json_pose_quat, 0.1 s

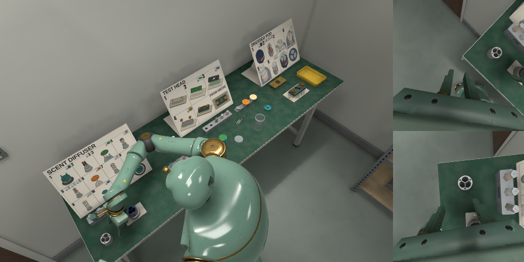R 484 61 958, 19 30 -94, 83 -56 -1, 66. L 466 264 1003, 34 -8 -94, -21 -98 0, 24. Base. Camera 21 350 2090, 13 -59 -79, -99 -14 -6
{"right": {"position": [0.484, 0.061, 0.958], "rotation": [0.089, -0.871, -0.458, -0.156], "gripper": 0.066}, "left": {"position": [0.466, 0.264, 1.003], "rotation": [0.021, 0.979, -0.101, 0.177], "gripper": 0.024}, "base": [0.000, 0.000, 0.000]}

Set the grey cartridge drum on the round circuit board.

{"right": {"position": [0.483, 0.060, 0.959], "rotation": [0.090, -0.870, -0.458, -0.157]}, "left": {"position": [0.465, 0.263, 1.004], "rotation": [0.020, 0.979, -0.102, 0.177]}, "base": [0.008, 0.012, 0.026]}
